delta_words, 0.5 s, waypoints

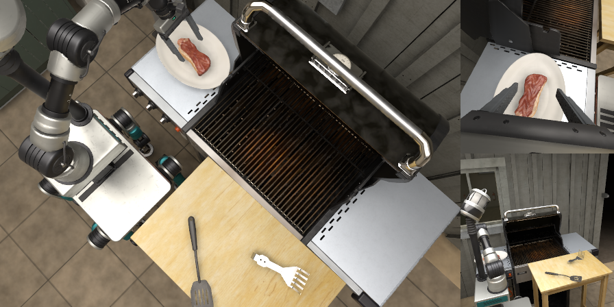R -148 1160 652, 38 88 -29, -61 0 -80, 102. Camera 1248, 1 98 20, 100 -1 0

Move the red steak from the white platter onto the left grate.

R left 20 down 30 away 35 tipaway 0
